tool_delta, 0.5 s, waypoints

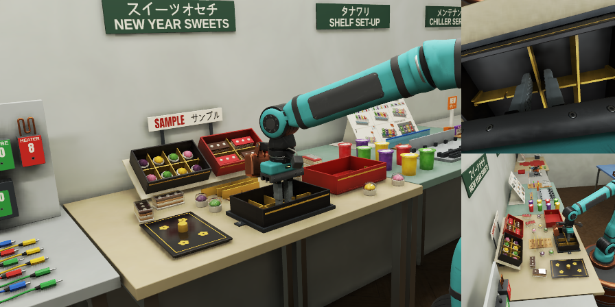R 117 378 1052, 0 100 0, -84 0 -55, 20. Camera 1246, -1 22 98, 100 7 0

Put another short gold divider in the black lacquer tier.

R500500472500500500501
